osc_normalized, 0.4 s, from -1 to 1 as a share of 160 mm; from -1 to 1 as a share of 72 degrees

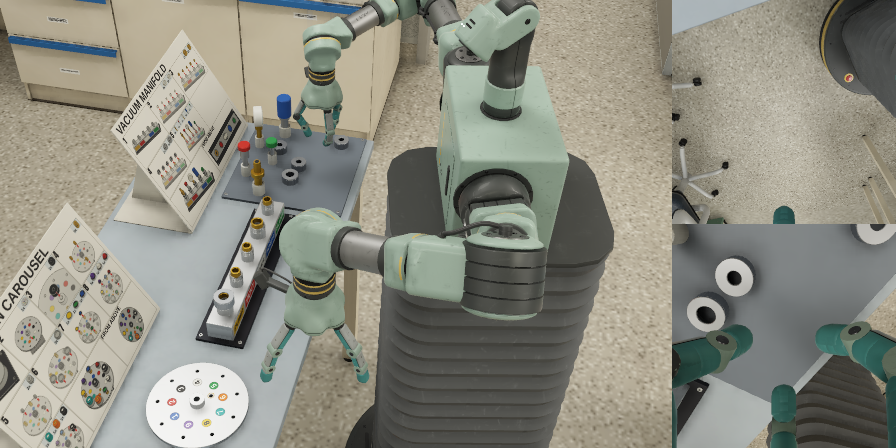R 331 -445 974, 0 1 -100, -99 16 0, 46, tips 0 -31 147, 27 16 147, -27 15 147. L 326 358 1162, 0 0 -100, 0 -100 0, 142, tips 0 82 147, 71 -41 147, -71 -41 147. Base. Camera 298 1178 2190, 0 -73 -68, -100 -1 1

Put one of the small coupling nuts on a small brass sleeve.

[-0.161, -0.421, -0.184, 0.000, 0.000, 0.192, 0.34, 0.000, 0.000, 0.000, 0.000, 0.000, 0.000, 0.000, 0.000, 0.000, 0.000, 0.000, 0.000, 0.000, 0.000, 0.000, -1.00, 0.000, 0.000, 0.000, 0.000, 0.000, 0.000, 0.000, 0.000, 0.000, 0.000, 0.000, 0.000]
